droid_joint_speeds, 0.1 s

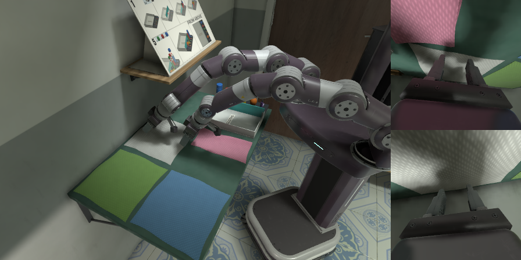R joints 9 65 8 57 -56 29 83, 686 -382 38, 43 -47 -77, 73 68 -1, 50. L joints -39 65 5 56 8 28 -14, 551 -234 40, 30 -34 -89, 74 68 0, 50. Torso joints 658. Base. Camera 754 485 704, -25 -73 -64, -94 33 -1

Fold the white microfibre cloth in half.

[0.07, 0.37, -0.25, -0.34, 0.33, 0.09, -0.42, 0.47, -0.02, 0.46, -0.23, -0.55, -0.09, 0.31, 0.12, 0.46, 0.000, 0.000, 0.000, 0.00]
